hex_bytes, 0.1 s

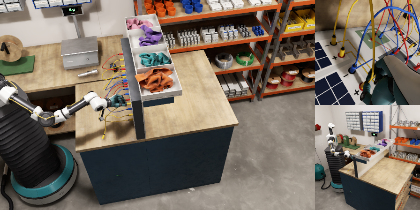R -239 1457 1363, 98 18 8, -16 50 85, 0, tips 19 35 104, 19 55 107, 6 43 67, -10 40 59, -21 40 53. Base. Camera 1691, -2 73 68, 100 3 0

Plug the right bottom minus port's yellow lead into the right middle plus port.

7F3804812800800800FFF8008008008008008008008007F48008008007FC80B7F2800800800
